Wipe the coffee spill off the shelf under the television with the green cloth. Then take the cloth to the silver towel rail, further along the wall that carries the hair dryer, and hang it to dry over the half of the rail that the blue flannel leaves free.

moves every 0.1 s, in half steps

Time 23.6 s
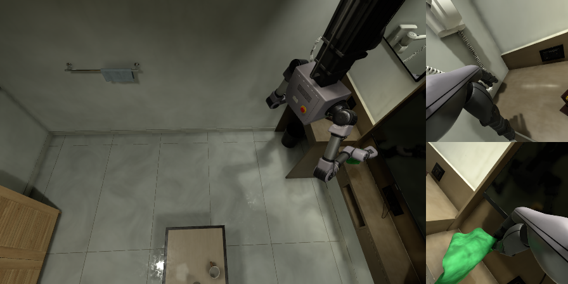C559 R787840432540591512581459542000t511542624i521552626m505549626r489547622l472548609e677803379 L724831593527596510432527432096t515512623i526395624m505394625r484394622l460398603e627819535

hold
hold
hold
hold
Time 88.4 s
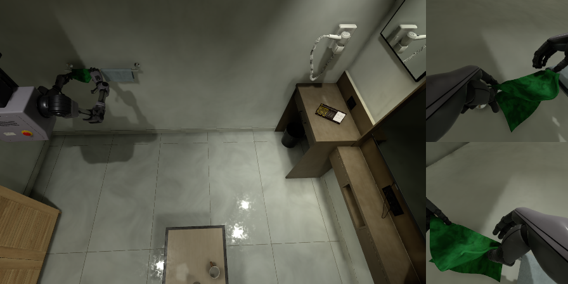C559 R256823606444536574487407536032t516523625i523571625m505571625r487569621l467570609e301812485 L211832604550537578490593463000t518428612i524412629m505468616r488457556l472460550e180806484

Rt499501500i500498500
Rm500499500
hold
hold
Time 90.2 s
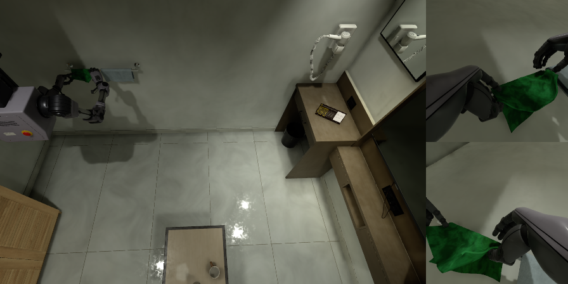C559 R256823606444536574487407536030t515524625i522569625m505569626r487569621l467570609e301812485 L211832604550537578490593463000t515463621i523421629m505475611r488457556l472460550e180806484

R508494488 L493496488
R517490478 L485490476
R523488469 L481488468
R522486467 L480486465
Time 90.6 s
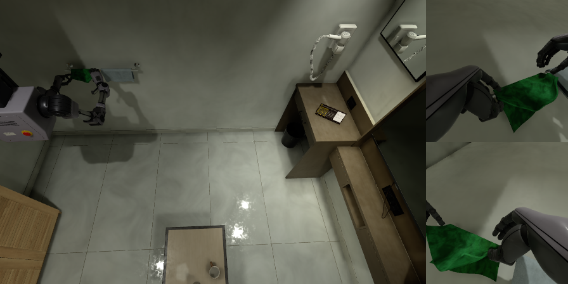C559 R259821602444537574487408536030t515524625i522569625m505569626r487569621l467570609e302814480 L209830600550537578490592463000t515463621i523421629m505475611r488457556l472460550e179810478

R522482464 L479484462
R522482459 L479482455
R525480447 L479480445
R529476435 L478476435
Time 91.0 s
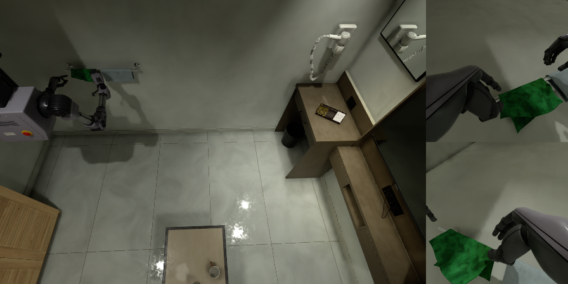C559 R263817593444537574487408536030t515524625i522569625m505569626r487569621l467570609e306817470 L205826591550537578490592463000t515463621i523421629m505475611r488457556l472460550e177815466

R529474428 L477474427
R527476431 L478476428
R522480445 L483480443
R515484462 L488486461
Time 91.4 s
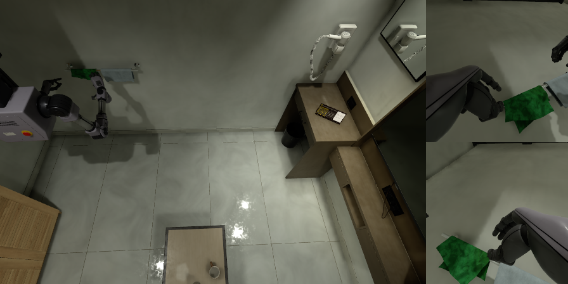C559 R269813580444537574487408536030t515524625i522569625m505569626r487569621l467570609e312820456 L200822576550537578489592463000t515463621i523421629m505475611r488457556l472460550e174819451

R507490483502500501500 L495490482
R501496496 L498496496
hold
hold
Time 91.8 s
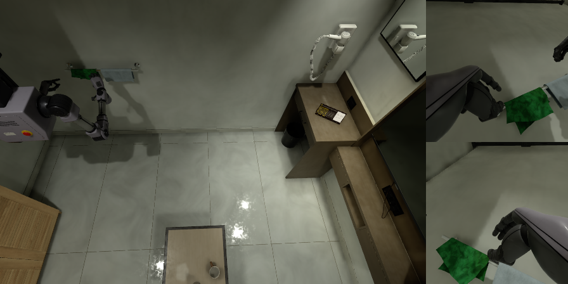C559 R270811577444536575487407535030t515524625i522569625m505569626r487569621l467570609e314820454 L199820574550537578490592463000t515463621i523421629m505475611r488457556l472460550e173819448

hold
hold
hold
hold
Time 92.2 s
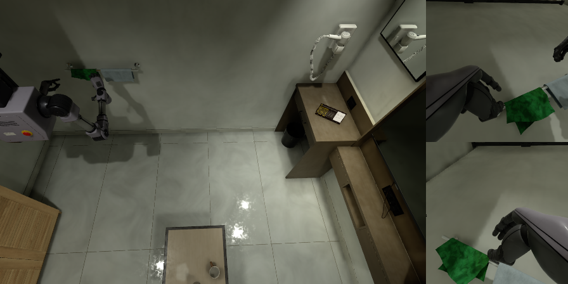C559 R270812577444536575487407535030t515524625i522569625m505569626r487569621l467570609e314820454 L199821574550537578490592463000t515463621i523421629m505475611r488457556l472460550e173819448

hold
hold
hold
hold
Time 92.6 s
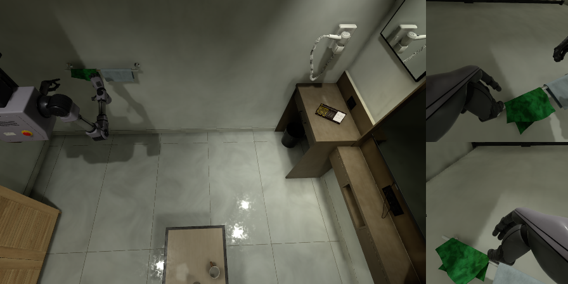C559 R270812577444536575487407535030t515524625i522569625m505569626r487569621l467570609e314820454 L199821574550537578490592463000t515463621i523421629m505475611r488457556l472460550e173819448

hold
hold
hold
hold
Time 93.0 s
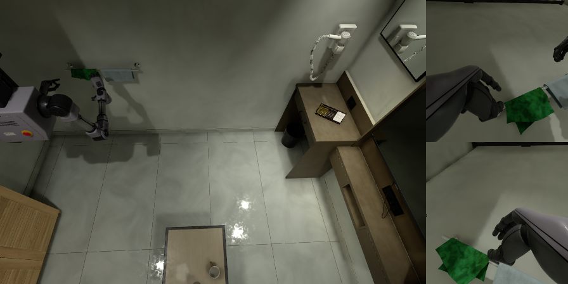C559 R270812577444536575487407535030t515524625i522569625m505569626r487569621l467570609e314820454 L199821574550537578490592463000t515463621i523421629m505475611r488457556l472460550e173819448

hold
hold
hold
hold
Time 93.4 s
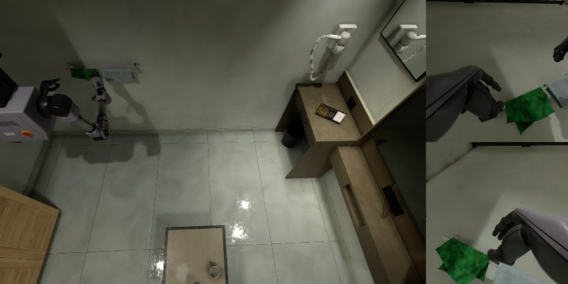C559 R270812577444536575487407535030t515524625i522569625m505569626r487569621l467570609e314820454 L199821574550537578490592463000t515463621i523421629m505475611r488457556l472460550e173819448

hold
hold
hold
hold
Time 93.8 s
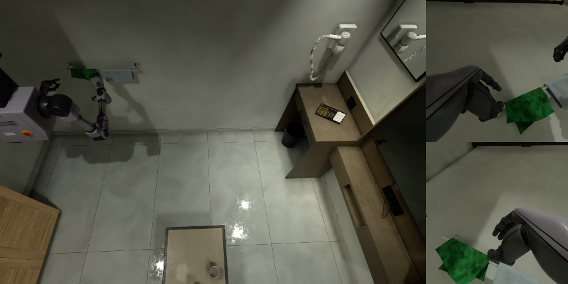C559 R270812577444536575487407535030t515524625i522569625m505569626r487569621l467570609e314820454 L199821574550537578490592463000t515463621i523421629m505475611r488457556l472460550e173819448

done
